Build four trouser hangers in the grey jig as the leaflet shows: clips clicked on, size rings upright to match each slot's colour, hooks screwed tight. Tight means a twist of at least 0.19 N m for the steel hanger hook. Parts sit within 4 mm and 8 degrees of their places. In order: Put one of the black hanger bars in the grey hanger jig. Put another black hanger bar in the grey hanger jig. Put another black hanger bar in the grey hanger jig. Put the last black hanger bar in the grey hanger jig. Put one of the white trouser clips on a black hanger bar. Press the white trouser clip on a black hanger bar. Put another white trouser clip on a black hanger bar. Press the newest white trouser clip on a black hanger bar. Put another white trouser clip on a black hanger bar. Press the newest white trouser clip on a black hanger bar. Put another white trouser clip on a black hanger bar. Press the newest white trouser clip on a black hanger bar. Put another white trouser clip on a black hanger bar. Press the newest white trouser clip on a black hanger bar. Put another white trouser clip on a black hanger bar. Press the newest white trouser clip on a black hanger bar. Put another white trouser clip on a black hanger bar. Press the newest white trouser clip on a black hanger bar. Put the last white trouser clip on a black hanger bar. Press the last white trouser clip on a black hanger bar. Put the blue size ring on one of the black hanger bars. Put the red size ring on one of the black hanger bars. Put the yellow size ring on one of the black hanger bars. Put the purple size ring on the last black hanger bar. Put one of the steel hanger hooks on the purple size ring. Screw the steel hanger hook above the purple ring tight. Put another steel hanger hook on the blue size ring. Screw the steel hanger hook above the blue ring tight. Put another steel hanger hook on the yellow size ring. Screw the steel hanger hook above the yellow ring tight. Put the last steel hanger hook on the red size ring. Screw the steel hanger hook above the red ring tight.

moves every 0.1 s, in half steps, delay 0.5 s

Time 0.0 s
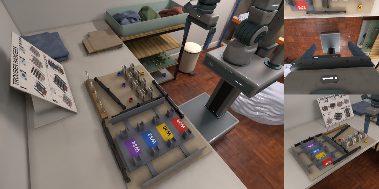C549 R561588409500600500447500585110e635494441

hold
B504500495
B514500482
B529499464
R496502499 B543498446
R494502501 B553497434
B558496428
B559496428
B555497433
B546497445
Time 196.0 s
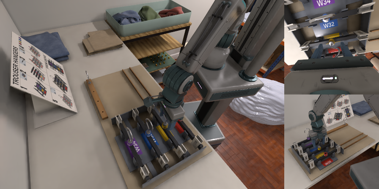C549 R529634333500600500453501589060e575515379

R500500500498388499460
R499500502498470499481
R500500500500562500500
R503500500500618500500
R501500498500630500500e539500469
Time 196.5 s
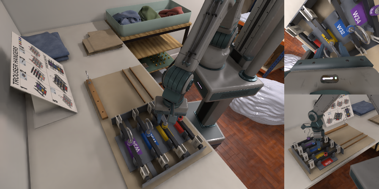C549 R529634333500600500400500507048e567515385

R500500500500632500500
R500502500500630500500
R500502500500630500500
R499500502501630498500
R500500500501630498500
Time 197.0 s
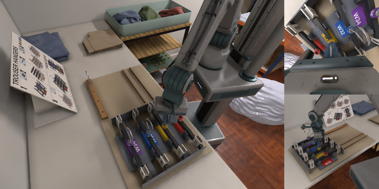C549 R529634333500600499400500504004e566515385

R500502500500630500500
R502502501500628500500e537512471
R500502500500628500500
R500502500501630498500
R500502500500622500500
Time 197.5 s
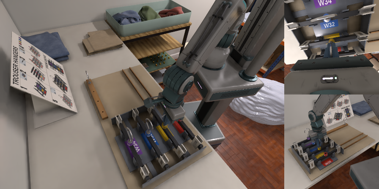C549 R529634333500600500461500592004e575515378

R502502501500580500500
hold
hold
hold
R500502500498450499540
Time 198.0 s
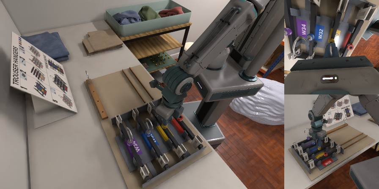C549 R529635333500600500574500567004e584519371

R499502502498400499540
R499498502498372499535
R500498500500372500500
R501498498500370500500e471490525
R500500500500370500500
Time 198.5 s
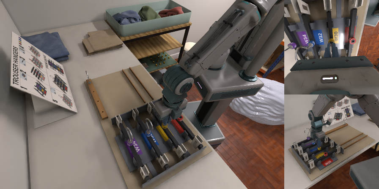C549 R529635333500600500587500549009e587520369

R499498502498370499500
R499500502498372499500
R499498502497372500500
R500500500499370502500
R500500500499370502500
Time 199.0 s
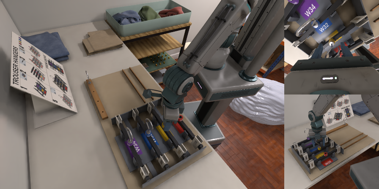C549 R529635333500600500508500600060e578517376

R500500500500372500460e471500521
R500500500500372500460
R500500500500388500460
R500500500500470500481
R502500501500562500500
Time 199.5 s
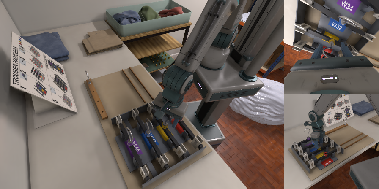C549 R529635333500600499408500540060e570515383

R503500500500618500500
R500500500500630500500
R500500500501630498500
R500500500501630498500e536504470
R502500501500630500500
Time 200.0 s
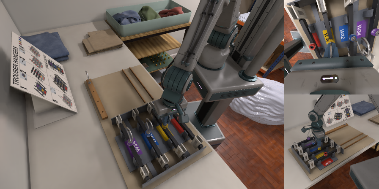C549 R529635333500600500406500465004e563515387

R502502501500630500500
R502502501500630500500
R500502500501630498500
R500502500501628498500
R502502501501628498500
